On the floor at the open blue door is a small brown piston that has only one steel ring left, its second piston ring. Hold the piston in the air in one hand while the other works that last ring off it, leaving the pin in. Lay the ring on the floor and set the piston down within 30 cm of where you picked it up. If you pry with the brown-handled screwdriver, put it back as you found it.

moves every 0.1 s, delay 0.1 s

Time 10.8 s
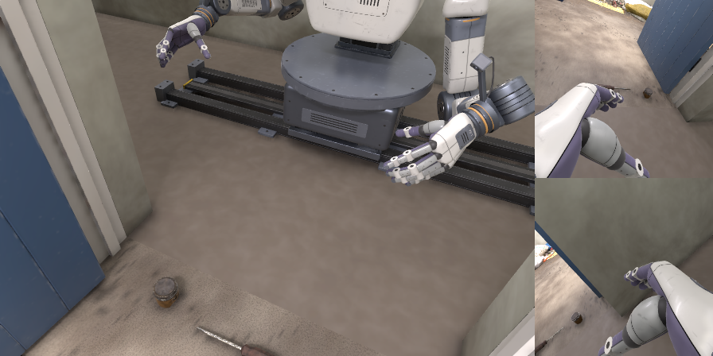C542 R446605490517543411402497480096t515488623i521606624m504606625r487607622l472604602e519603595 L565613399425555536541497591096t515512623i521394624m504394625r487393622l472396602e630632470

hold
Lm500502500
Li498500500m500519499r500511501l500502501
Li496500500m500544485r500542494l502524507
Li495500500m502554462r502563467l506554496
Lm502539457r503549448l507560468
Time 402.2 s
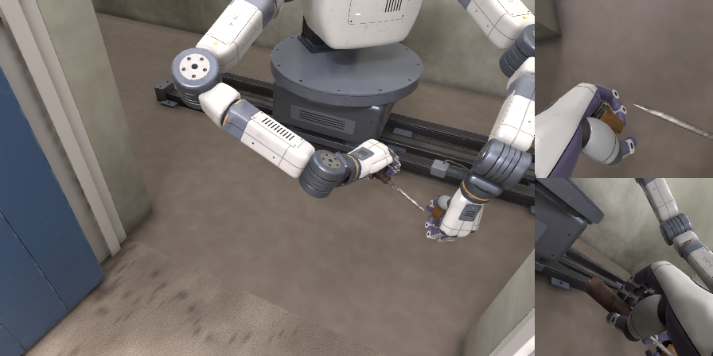C542 R563643417549582530563443553018t521530624i521564626m504561626r488559621l472558609e465591430 L593658395489571569510432572011t514471623i522448599m503442616r488449594l480468580e644585446

R478514497491493509500e496491498
R481515494491492509500e500492496
R481515492491492509500e501493496
R481515492490492509500e501493496
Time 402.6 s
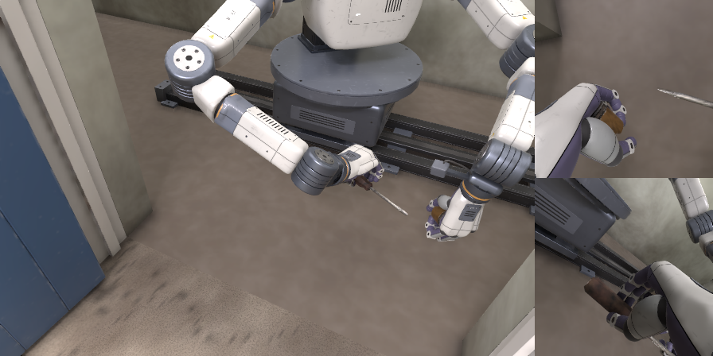C542 R554649416536590523562458566018t521530624i521564626m504561626r488559621l472558609e462587429 L593658395490571569510432572011t514471623i522448599m503442616r488449594l480468580e644585446

R480515493490493509500
R480516493490493509500
R481515493491492509500
R481516494491492509500
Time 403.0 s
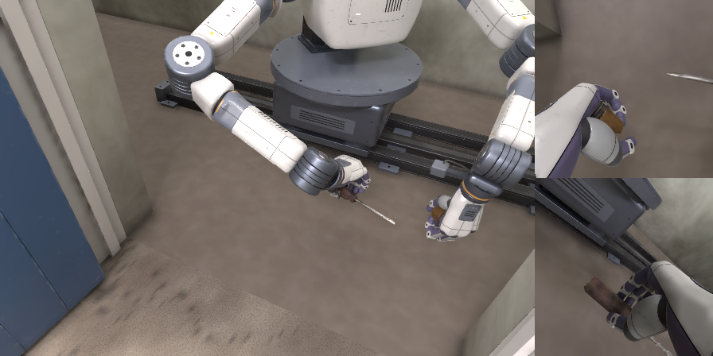C542 R545655412523597513559476577018t521530624i521564626m504561626r488559621l472558609e462585428 L593658395490571569510432572011t514471623i522448599m503442616r488449594l480468580e644585446

R481516494491492509500
R480518494490493509500
R482521494491493509500
R487526496494495506500e505503497
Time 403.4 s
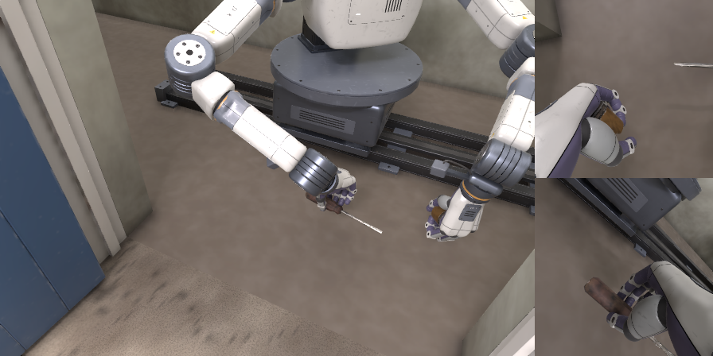C542 R536663409509600502552494585018t521530624i521564626m504561626r488559621l472558609e462584428 L593658395490571569510432572011t514471623i522448599m503442616r488449594l480468580e644585446

R494530498497497503500e509508497
R498529499e509512499
R500525500e508511500
R500518500
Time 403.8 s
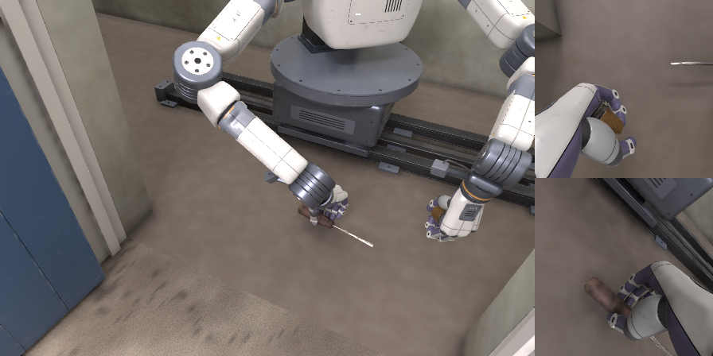C542 R534674408505600498549499587018t521530624i521564626m504561626r488559621l472558609e465587427 L593658395490571569510432572011t514471623i522448599m503442616r488449594l480468580e644584446

R500512500
R500507500
hold
Rt497524491i499483494
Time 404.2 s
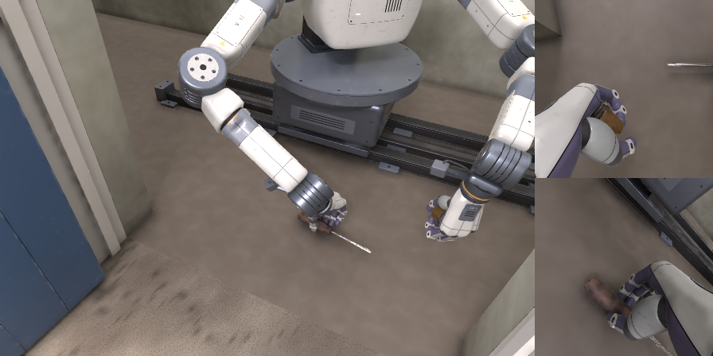C542 R534679408505600498549499587018t521530624i521564626m504561626r488559621l472558609e467589427 L593658395490571569510432572011t514471623i522448599m503442616r488449594l480468580e644585446

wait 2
R500500500
R500501500
R500502500
R500503500
R500503500499501501500
